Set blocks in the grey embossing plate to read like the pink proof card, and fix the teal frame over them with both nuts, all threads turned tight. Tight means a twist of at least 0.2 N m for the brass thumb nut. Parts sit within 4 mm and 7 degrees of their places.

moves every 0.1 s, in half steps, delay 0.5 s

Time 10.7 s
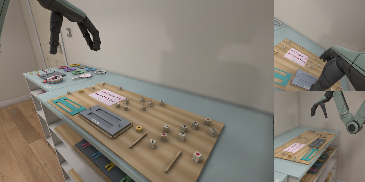C524 R444514381500600500576500565115t519487648i527625649m505626650r484626645e383527331

hold
Rm500498500
Ri497500500m500477498r500488501
Ri495500500m501448482r500451492
Ri493500499m502435455r502430465
Rm502453449r503440438
Rm502479464r504471444
Rm501495486
Rm500498492r500500491
Rm500500494r500500498
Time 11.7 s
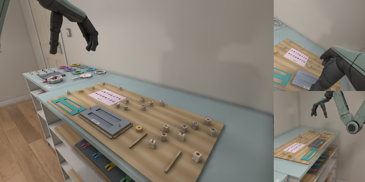C524 R444514381500600500576500565092t519487648i522623649m506573631r483577636e383527331

R500504500
R500516500e500516500
R500530500e502532502
R500542500e500542500
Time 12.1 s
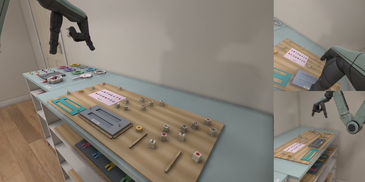C524 R444514381500600500576500565080t520487647i520621650m508552594r487548581e383527331

R500550500e492546496
R500550500e492544496
R500540500e498540498
R500536500e502538500
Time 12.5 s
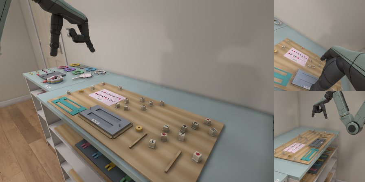C524 R444518381500600500576500565080t520487647i520621650m508553590r487548580e383531331

R500538500e500540500
R500538500e500540500
R500538500e502538500
R500536500e502538502
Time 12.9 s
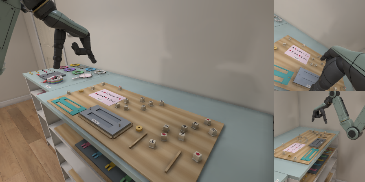C524 R444528381500600500576500565080t520487647i520621650m508553590r487548580e382540330

R500530500e508536504
R500516500e510524506
hold
hold
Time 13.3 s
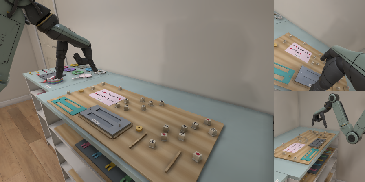C524 R444537381500600500576500565080t520487647i520621650m508553590r487548580e382549330

hold
hold
R498502502i500501500
R492506510500496500500t500503501i500497500
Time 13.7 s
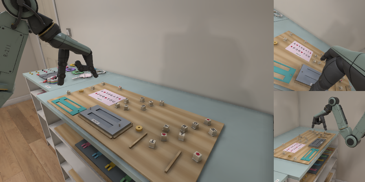C524 R444541381500600500576500565080t520487647i520621650m508553590r487548580e383554331

R483510521500490500500t500507501i500494500
R466518541500482500500t500510501i500491500
R448526558500472500500t500511500i500490500
R425534575500462500500t500510500i500490500
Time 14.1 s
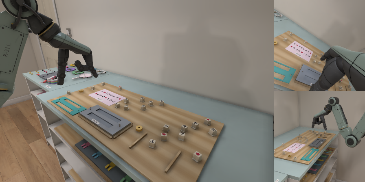C524 R444541381500600500576500565080t520487647i520621650m508553590r487548580e383554331

R405538586500454500500t500510500i500489500
R388538590502450500500t500511500i500489500
R379538585502448502500t500512500i500489500
R373532577502446502500t500511500i500489500
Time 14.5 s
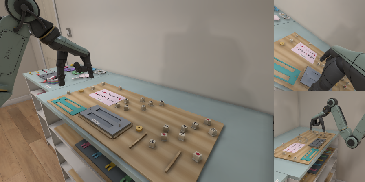C524 R438544387500600500569500573068t520496649i520613650m508553590r487548580e380555332

R369528571502446502500t500510500i500489500
R364524561502446502500t500510500i500489500
R360520551502446502500t500510500i500489500
R360516539502448502500t500510500i500495500
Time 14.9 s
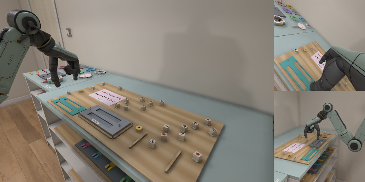C524 R413553409500600499535501594045t520511649i520597650m508553590r487548580e369558334

R369510529502452502500t500510500i500495500
R389506518502460502500t500507499i501490498m500500499r500500498
R412502511502468504500t500499500i500498500m501500500r500500499
R440500506500478504500t499500500m500500501
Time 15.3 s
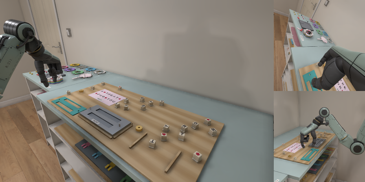C524 R383559422501600499494501600026t520523649i520584650m508552590r487548580e361559336

R466500503500486502500t500505499i500497499m499500500
R484500499t502518495i503484495m500500497r500501497
Rt500501500i500502500m500500499r500500501
Rm500500501
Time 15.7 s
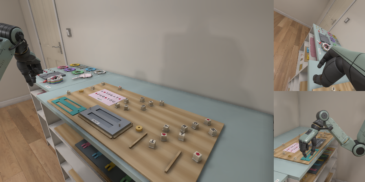C524 R358561427501600500463500593013t520532648i521575649m508552589r487548579e355559338

hold
hold
B500500496
B500500488
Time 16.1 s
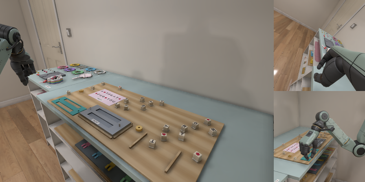C524 R353561427500600500458500591000t521542646i522568647m508552588r487549578e354559339

B500500478
R502500500 B500500470
B500500463
R502500500 B500500457
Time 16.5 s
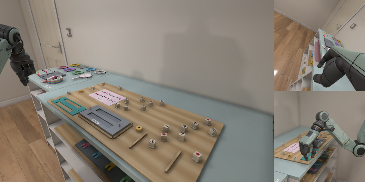C524 R354561427500600500458500591014t519533648i521579650m508553590r487548580e355559339

B500500451
B500500445
R502500498 B500500441
B500500438
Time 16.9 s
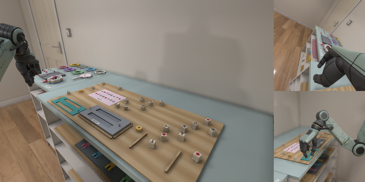C524 R365561425500600500466500594014t519533648i521579650m508553590r487548580e358559336

B500500437
B500500436
B500500435
B500500437
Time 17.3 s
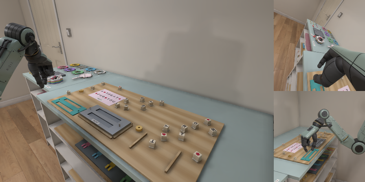C524 R387561417500600500482500598014t519533648i521579650m508553590r487548580e365559331

B500500440
B500500444
B500500448
B500500454
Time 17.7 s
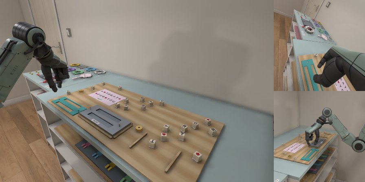C524 R410561404500600500502500600014t519533648i521579650m508553590r487548580e372559324

B500500461
B500500468
R498498502 B500500476
B500500484
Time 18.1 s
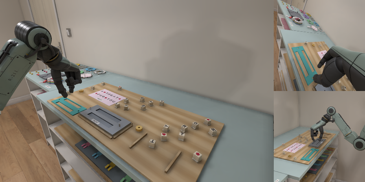C524 R428561388500600500520500598014t519533648i521579650m508553590r487548580e376559316

R498500502 B500500492
B505500497
B517500496
B531500493
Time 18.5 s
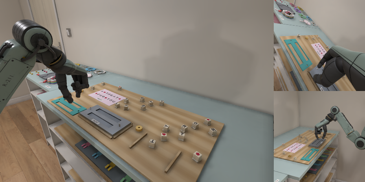C524 R437561378500600500530500596014t519533648i521579650m508553590r487548580e378559312

B541500490
B546499488
B546499487
R498498500 B541500491
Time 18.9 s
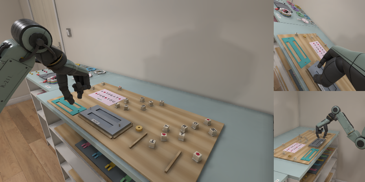C524 R440560376500600500532500595014t519533648i521579650m508553590r487548580e381559311

B531500494
B517500495
hold
hold
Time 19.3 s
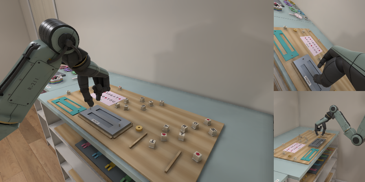C524 R464561371500600500535500594014t519533648i521579650m508553590r487548580e401559307

hold
hold
hold
hold
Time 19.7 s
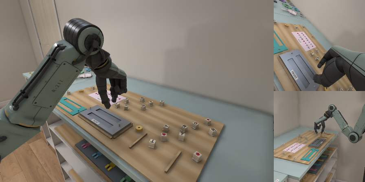C524 R474561368499600500536500593014t519533648i521579650m508553590r487548580e410559306

hold
hold
hold
hold
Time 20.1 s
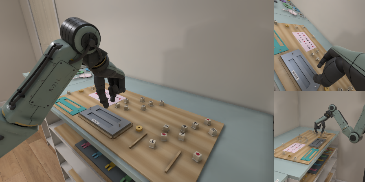C524 R473561368500600500536500593014t519533648i521579650m508553590r487548580e410559306

R512494490500504500500
R529488481500508500500
R553488464502514500500
R576494449502520498500
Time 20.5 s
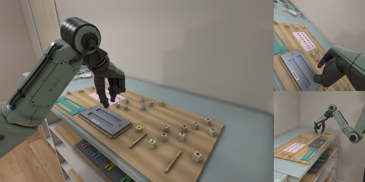C524 R473561368500600500536500593014t519533648i521579650m508553590r487548580e410559306

R592500438502526498500
R599500434502528498500
R601500432502528498500
R601502432500528498500
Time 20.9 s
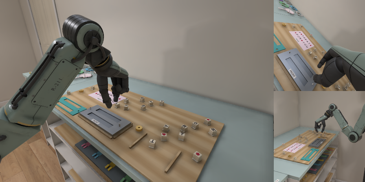C524 R480559364500600501542500591014t519533648i521579650m508553590r487548580e413558306

R601514432500528496500
R603526432500528496500
R603538432500528496500
R601546434500528496500
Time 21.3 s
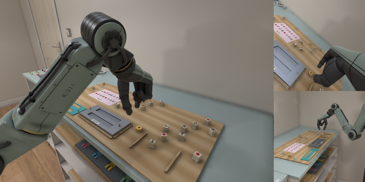C524 R501559350500600503559498580014t519533648i521579650m508553590r487548580e422555302

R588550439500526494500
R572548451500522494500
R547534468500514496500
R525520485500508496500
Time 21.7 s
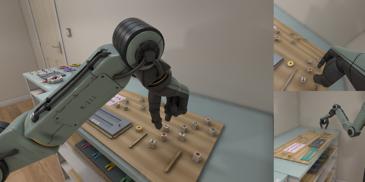C524 R524564335502600503575497566014t519533648i521579650m508553590r487548580e430551298

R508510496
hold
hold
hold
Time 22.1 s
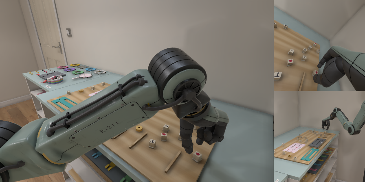C524 R540574323504600503584495554014t519533648i521579650m508553590r487548580e435549295

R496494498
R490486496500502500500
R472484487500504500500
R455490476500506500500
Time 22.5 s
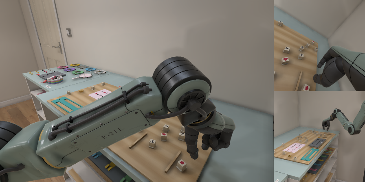C524 R541575323505600503585494552014t519533648i521579650m508553590r487548580e435549295

R449502472500508502500
R453512474500508502500
R469514485
R484512493
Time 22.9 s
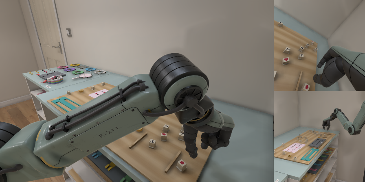C524 R538573321505600503586494551014t519533648i521579650m508553590r487548580e432551294

R496506498
R498504500500502500500
hold
R500500500
